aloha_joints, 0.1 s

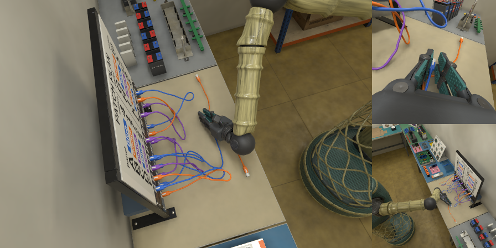R joints 103 35 42 98 53 103 153, 787 -427 854, 21 -90 -38, -98 -17 -12, 15. Torso joints 631. Base. Camera 981 39 1757, -11 -46 -88, -89 43 -12
[1.806, 0.611, 0.729, 1.717, 0.931, 1.799, 2.665, 0.13, 0.631, 0.000, 0.000, 0.000]

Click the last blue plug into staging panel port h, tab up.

[1.809, 0.601, 0.723, 1.702, 0.958, 1.796, 2.592, 0.13, 0.631, 0.000, 0.000, 0.000]
